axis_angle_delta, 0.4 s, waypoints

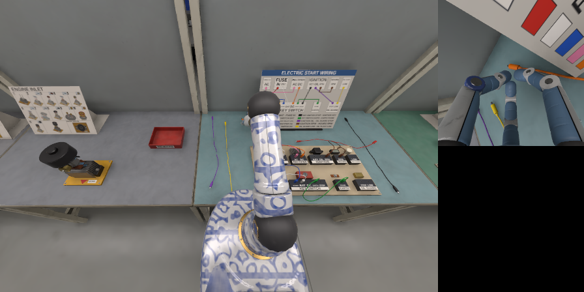R 733 -38 59, 78 7 -62, -62 -5 -78, 7, tips 0 -8 146, 11 7 147, -12 6 147. Base. Head 0 55. Camera 13 151 770, 57 0 -82, 0 -100 0

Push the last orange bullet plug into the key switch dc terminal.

position: 0.2 0.2 -1.5; rotation: -0.41 -0.81 0.41 1.2; gripper: 0.8; thumb: 0.0 0.0 0.0; index: 0.0 0.0 0.0; middle: 0.0 0.0 0.0
base: 0.0 0.0 0.0
